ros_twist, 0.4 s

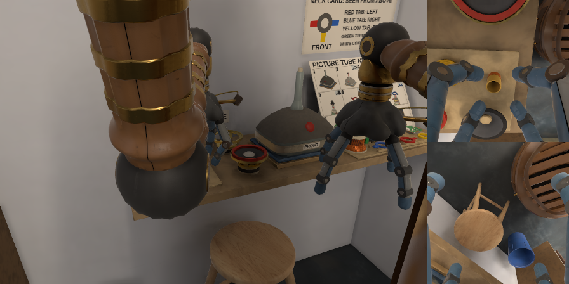R 313 -263 841, 0 0 -100, 0 100 0, 195, tips 0 -110 179, 109 0 179, 0 109 179, -109 0 179. L 571 22 837, 0 0 -100, -75 -66 0, 65, tips 0 42 179, 42 0 179, 0 -42 179, -42 0 179. Camera -91 261 1180, 85 -36 -39, -40 -92 -2

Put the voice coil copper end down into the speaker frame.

right_twist: {linear: {x: 0.000, y: 0.000, z: -0.006}, angular: {x: 0.00, y: 0.00, z: 0.00}}
right_gripper: {position: 0.195}
right_thumb: {thumb_x: 0.000, thumb_y: 0.000, thumb_z: 0.000}
right_index: {index_x: 0.000, index_y: 0.000, index_z: 0.000}
right_middle: {middle_x: 0.000, middle_y: 0.000, middle_z: 0.000}
right_ring: {ring_x: 0.000, ring_y: 0.000, ring_z: 0.000}
left_twist: {linear: {x: 0.000, y: -0.001, z: -0.008}, angular: {x: 0.00, y: 0.00, z: 0.00}}
left_gripper: {position: 0.065}
left_thumb: {thumb_x: 0.000, thumb_y: 0.000, thumb_z: 0.000}
left_index: {index_x: 0.000, index_y: 0.000, index_z: 0.000}
left_middle: {middle_x: 0.000, middle_y: 0.000, middle_z: 0.000}
left_ring: {ring_x: 0.000, ring_y: 0.000, ring_z: 0.000}
